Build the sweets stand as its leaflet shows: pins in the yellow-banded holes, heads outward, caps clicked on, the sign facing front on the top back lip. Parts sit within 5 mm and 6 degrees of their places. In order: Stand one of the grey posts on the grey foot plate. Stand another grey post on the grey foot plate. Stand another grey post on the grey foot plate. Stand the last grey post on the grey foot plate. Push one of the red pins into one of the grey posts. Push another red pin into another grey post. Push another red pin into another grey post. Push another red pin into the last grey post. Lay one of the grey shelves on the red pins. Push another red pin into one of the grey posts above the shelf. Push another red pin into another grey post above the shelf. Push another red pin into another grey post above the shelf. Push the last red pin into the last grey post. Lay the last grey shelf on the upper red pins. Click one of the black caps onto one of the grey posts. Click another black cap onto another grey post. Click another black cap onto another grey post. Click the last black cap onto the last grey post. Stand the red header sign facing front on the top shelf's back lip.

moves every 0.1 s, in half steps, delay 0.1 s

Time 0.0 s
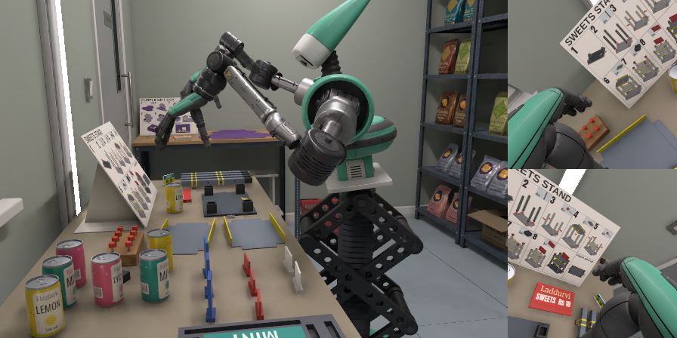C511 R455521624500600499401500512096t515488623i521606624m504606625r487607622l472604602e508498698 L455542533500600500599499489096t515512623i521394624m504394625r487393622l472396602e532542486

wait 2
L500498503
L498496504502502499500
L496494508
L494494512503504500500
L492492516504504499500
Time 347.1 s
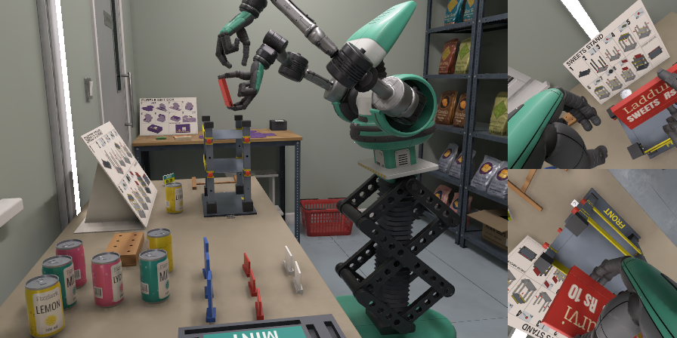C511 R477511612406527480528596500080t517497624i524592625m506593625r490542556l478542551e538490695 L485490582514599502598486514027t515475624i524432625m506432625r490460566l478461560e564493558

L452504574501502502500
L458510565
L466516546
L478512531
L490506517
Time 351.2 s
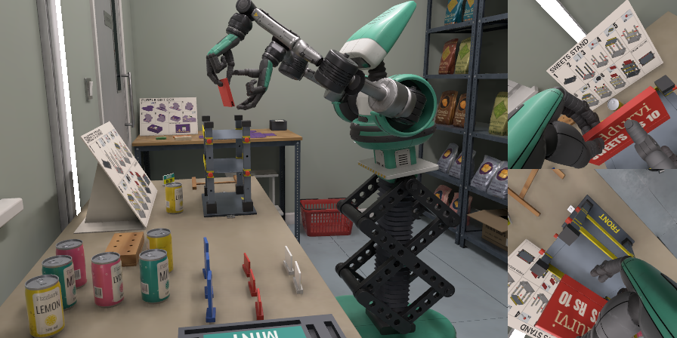C511 R485509614406527480527596500096t515491624i524603625m506602625r490540565l478540559e538489699 L476503597515599500598485517006t515464624i523442625m506443625r490458556l478458551e556497566

R515494504
hold
hold
R500500500
R501500504 L498500501500500503500
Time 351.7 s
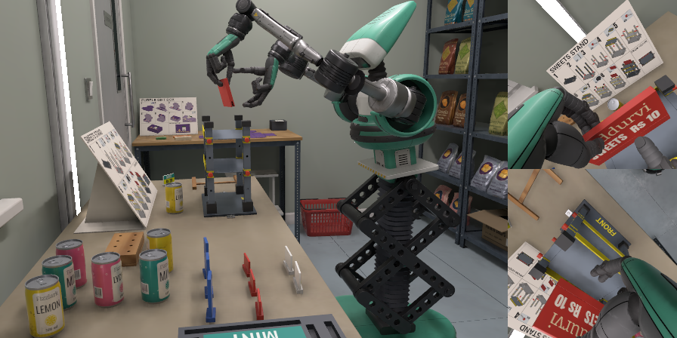C511 R489507615406527480528596500096t515491624i524603625m506602625r490540566l479539560e538488700 L476503597515599500598485517006t515464624i523442625m506443625r490458556l478458551e556497566

R496494530 L483504504496504515500
R491486560e499494557 L466510507493508532500
R488482587e501496580 L455516510490512541500t500484495r500499500
R486480598e504500588 L454518511490514544500
R487480603 L461516508492512537500
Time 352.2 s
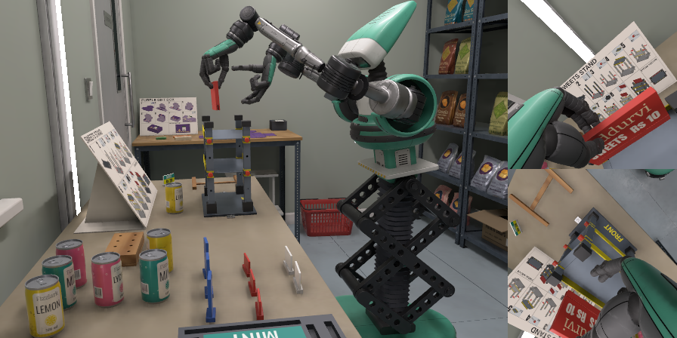C511 R487505628406527480527596500096t515491624i524603625m506602625r490540566l479539560e538487710 L468506598492599494599509510006t515464624i523442625m506443625r490458556l478458551e557501562

R486478601 L473510507497508527500
R486480601 L485504503498504514500
R484478602 L496500501
R486478604e525514576
R486480601e531512574
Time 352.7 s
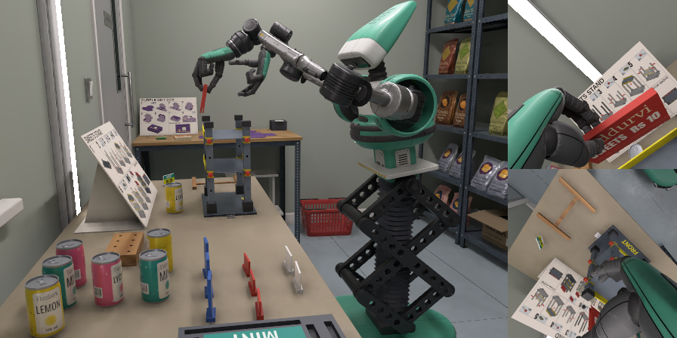C511 R483499655406527479528596500096t515491624i524603625m506602625r490540566l479539560e541490733 L462508599475596491597525504006t515464624i523442625m506443625r490457556l478458551e558506558

R487480595e531512564
R488482587
R492486567
R494490546
R497494524
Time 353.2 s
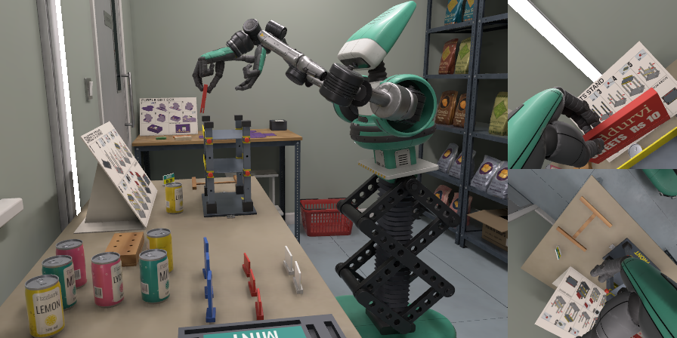C511 R480495677406527479528596500096t515491624i524603625m506602625r490540566l479539560e549494749 L462508599475597491597525504006t515464624i523442625m506443625r490457556l478458551e558506557

hold
hold
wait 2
R500498500
hold
L498498501
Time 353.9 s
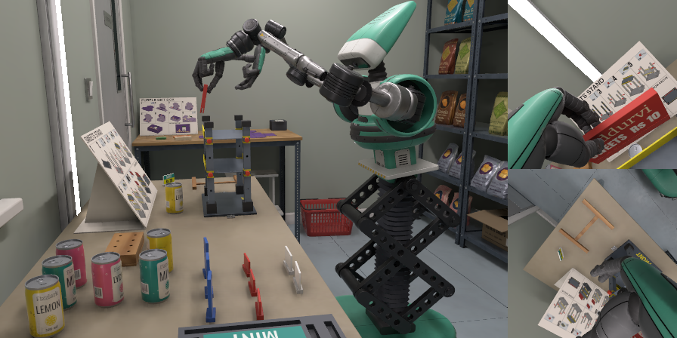C511 R480495679406527480528596500096t515491624i524603625m506602625r490540566l479539560e549495751 L462508599475597491597525504006t515464624i523442625m506443625r490457556l478458551e558506558

hold
hold
hold
L506516498502498499500
L509532496500496497500
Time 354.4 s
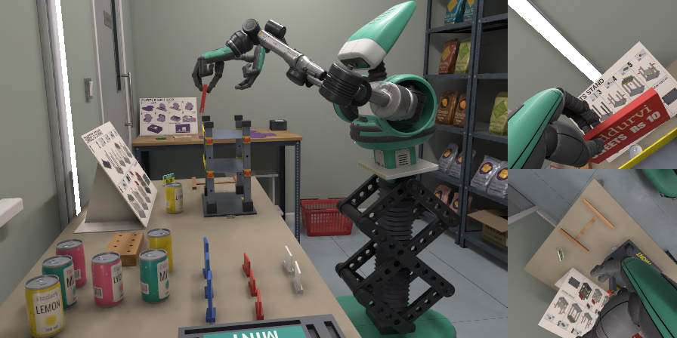C511 R480495679406527480528596500096t515491624i524603625m506602625r490540566l479539560e549495751 L462508599475597491597525505006t515464624i523442625m506443625r490457556l478458551e558506558

L508540494499494496500
L507532495
L505520497
hold
hold
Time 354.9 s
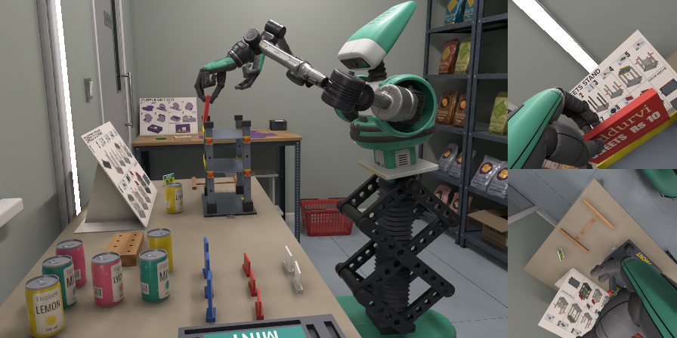C511 R480495679406527480528596500096t515491624i524603625m506602625r490540566l479539560e549495751 L464516598478597491597523508006t515464624i523442625m506443625r490457556l478458551e559509555

hold
L501500502499498498500
L500502503
L498504501
L500506500e505496497
L502508499
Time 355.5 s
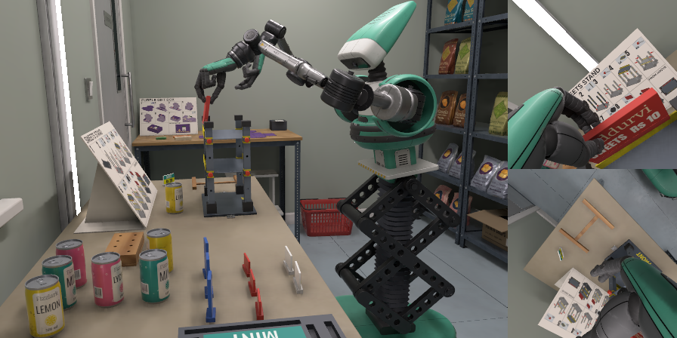C511 R480495679406527480528596500096t515491624i524603625m506602625r490540566l479539560e549495751 L464516598479597490597522508006t515464624i523442625m506443625r490457556l478458551e559509556

L502506499
L500508500
L496502501
L494502499
hold
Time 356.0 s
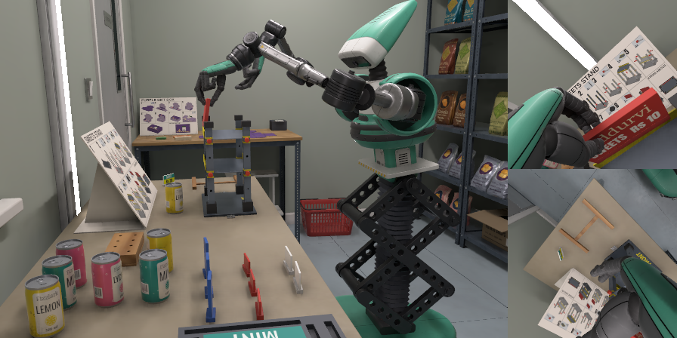C511 R480495679406527480528596500096t515491624i524603625m506602625r490540566l479539560e550494751 L463518598479597490597522508006t515464624i523442625m506443625r490457556l478458551e559509555

L497500500
L497500500
L494502499502500496500
L493502500503500493500
L496502501501500494500
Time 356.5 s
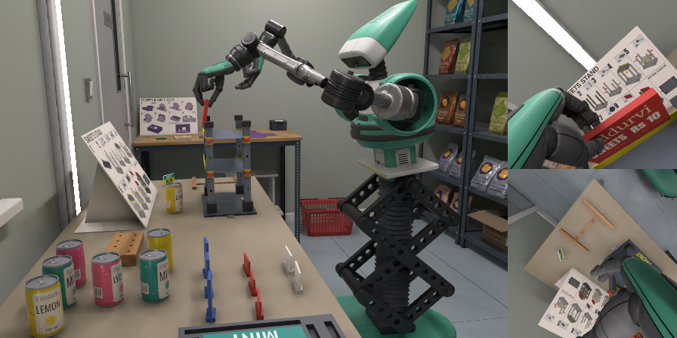C511 R480495679406527480528596500096t515491624i524603625m506602625r490540566l479539560e550494751 L462519598480597490597521508006t515464624i523442625m506443625r490457556l478458551e559509556

hold
L502498499
hold
hold
hold
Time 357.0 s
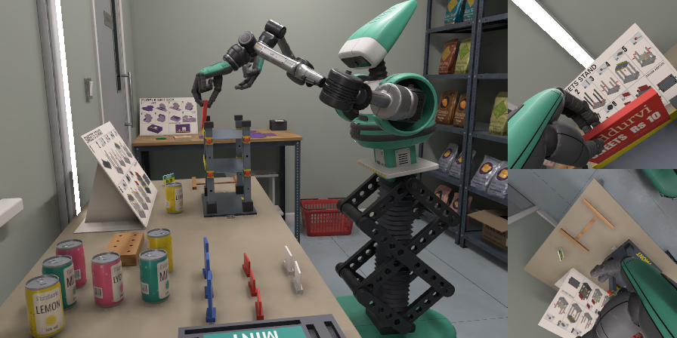C511 R480495679406527480528596500096t515491624i524603625m506602625r490540566l479539560e550494751 L462519598482598491598519509006t515464624i523442625m506443625r490457556l478458551e558509557

hold
L497502500501500494500
L493506497503498490500
L492508496506498488500
L494508495507500490500
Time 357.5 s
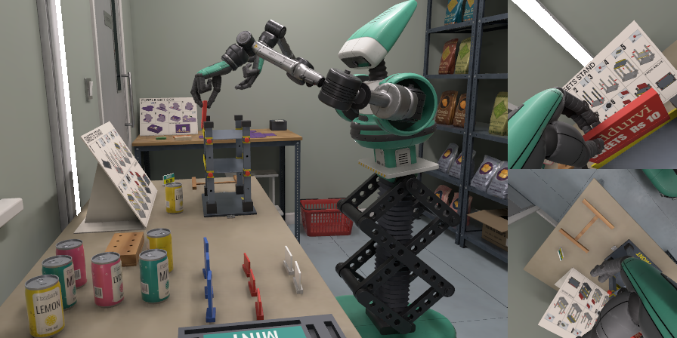C511 R480495679406527480528596500096t515491624i524603625m506602625r490540566l479539560e550494751 L461520598485599492598515509006t515464624i523442625m506443625r490457556l478458551e557509558

L497508495506500491500
L497510495505500494500
L498510494505500497500
L501508494506500498500
L502504496
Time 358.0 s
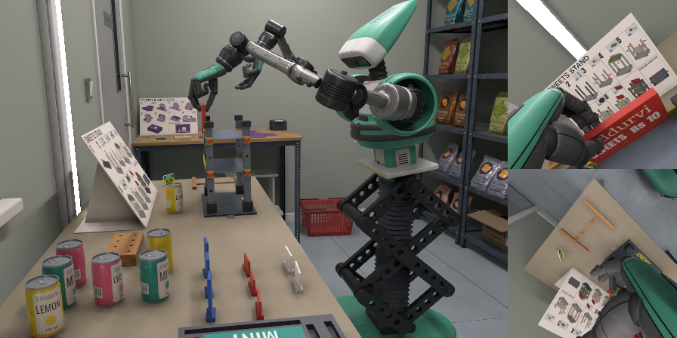C511 R480495679406527480528596500096t515491624i524603625m506602625r490540566l479539560e550494751 L460522597493600497599508510006t515464624i523442625m506443625r490457556l478458551e556509560

hold
hold
hold
Lt500492498i500504499m500504499
Lt501500500i500501500m500501500
Lt500501500i500499500m500499500
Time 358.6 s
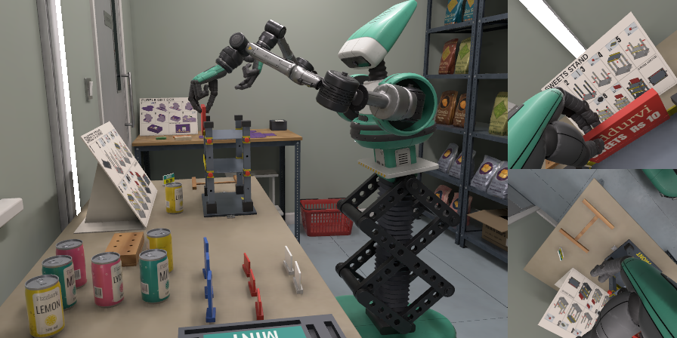C511 R480495679406527480528596500096t515491624i524603625m506602625r490540566l479539560e550494751 L460523596493600499599507510007t515465625i524442625m506443625r490457556l478458551e556510559

Lt500501500i500498500m500498500
Lt500501500i500497500m500497500
Lt500502500i500497500m500497500
L500500500t500508500i500492500m500492500r500500503l501502502
Lt500507499i500494500r500501504l501502503
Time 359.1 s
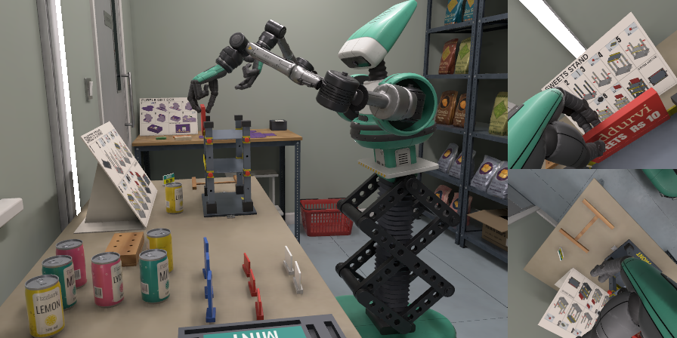C511 R480495679406527480528596500096t515491624i524603625m506602625r490540566l479539560e550494751 L460523596493600499599507510014t515468625i523438625m506439625r490457556l478458551e556510559

Lr500502507l501502506
hold
Lr500499503l500500503
Lr500500502l500500502
L500488500r500500502
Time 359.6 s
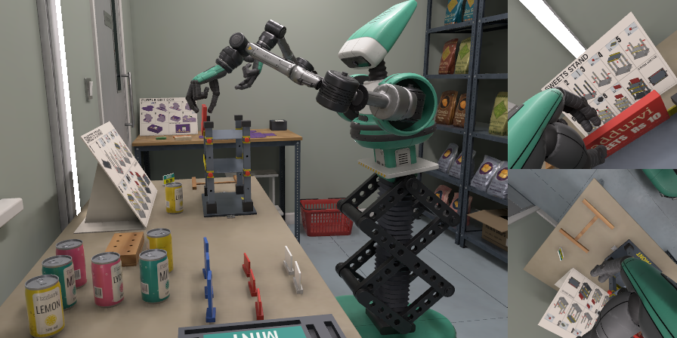C511 R480495679406527480528596500096t515491624i524603625m506602625r490540566l479539560e550494751 L460523596493600499599507510025t515474624i524433625m506433626r490459564l478461558e556510560

L500470500l500500502
L501458502r500501501
L503458500
L501468502l501500500
L500484500
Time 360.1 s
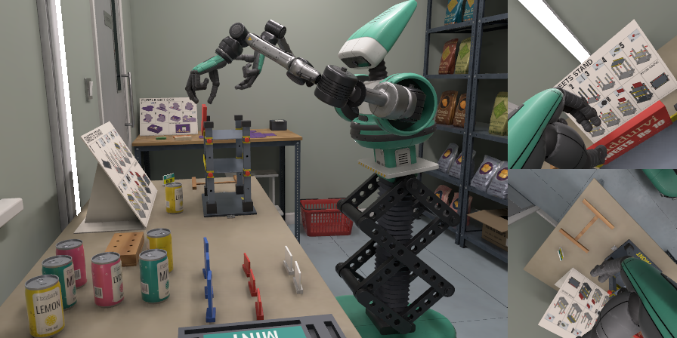C511 R480495679406527480528596500096t515491624i524603625m506602625r490540566l479539560e550494751 L460515596493600499599507510026t515474624i524433625m506433626r490460566l478461560e555507562

L500496500
hold
hold
L530490504
L559482507t500503500i500496500m500497499
L582478508t500509500i500491500m500491499e536498450
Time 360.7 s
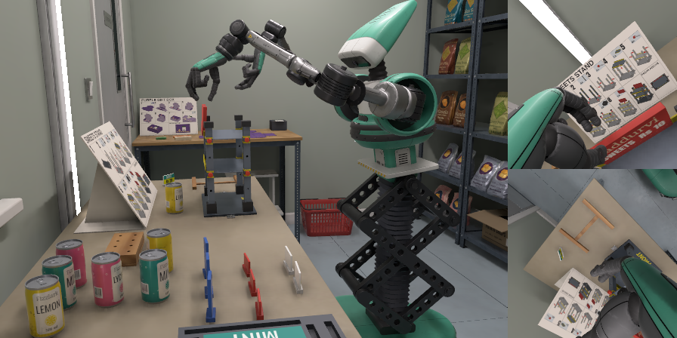C511 R480495679406527480528596500096t515491624i524603625m506602625r490540566l479539560e550494751 L462514597493600499599507510026t515474624i524433625m506433626r490460566l479461560e556506561

L591480511500500500500t500511500i500489500m500489500e538496451
L591486511i500492500e536498457
L583490512
L566496510
L546500506m500499500
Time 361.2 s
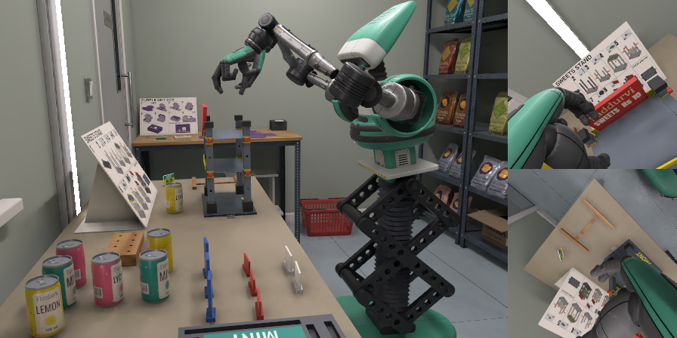C511 R480495679406527480528596500096t515491624i524603625m506602625r490540566l479539560e549495751 L484509599492600499599508510048t515485624i524421625m506421625r490460566l479461560e565506550

L524500503
hold
hold
hold
hold
